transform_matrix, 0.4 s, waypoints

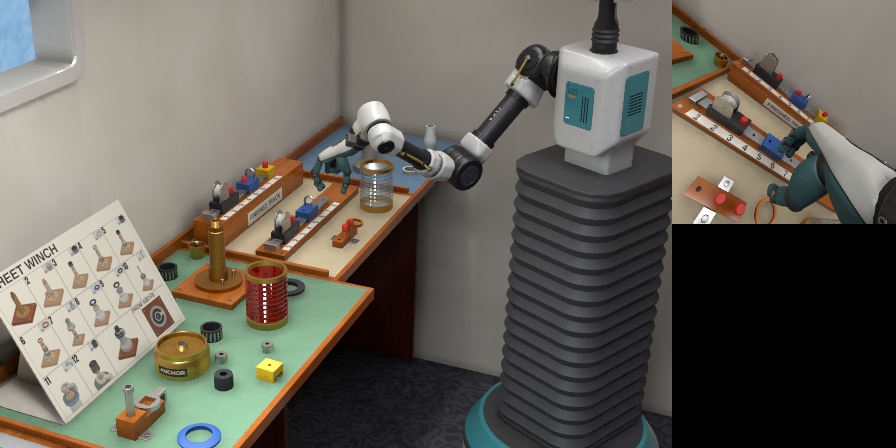R 539 -399 121, 1 -1 -100, 46 -89 1, 47, tips 15 16 124, 24 77 125, 7 78 125, -10 40 66, -21 39 60. Base. Camera 2020 1463 1113, -57 -71 -42, -78 63 0
matrix: 0.888 0.459 0.010 0.539 0.459 -0.888 -0.005 -0.399 0.006 0.009 -1.000 0.121; gripper: 0.047; thumb: 0.015 0.016 0.124; index: 0.024 0.077 0.125; middle: 0.007 0.078 0.125; ring: -0.010 0.040 0.066; little: -0.021 0.039 0.060
base: 0.000 0.000 0.000

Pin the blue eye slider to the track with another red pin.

matrix: 0.888 0.460 -0.002 0.522 0.460 -0.888 0.001 -0.348 -0.001 -0.002 -1.000 0.058; thumb: 0.016 0.016 0.124; index: 0.024 0.078 0.125
base: 0.000 -0.001 0.000
